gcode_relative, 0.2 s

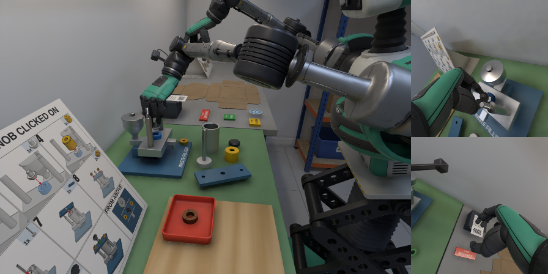R 590 -213 271, 0 0 -100, 100 -5 0, 42, tips 15 18 124, 24 75 125, 6 76 125, -10 40 66, -22 39 59. L 645 65 128, 2 2 -100, -44 -90 -3, 1, tips 16 -35 124, 16 -56 125, 7 -45 63, -10 -43 56, -22 -41 51. Base. Camera 358 685 422, 19 -87 -46, -98 -22 2

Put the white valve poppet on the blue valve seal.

T1 G91 G1 X0.0 Y0.0 Z0.0 A0.0 B0.0 C0.0 S42.1
T2 G91 G1 X0.6 Y-0.3 Z-4.3 A0.0 B0.0 C0.0 S0.0
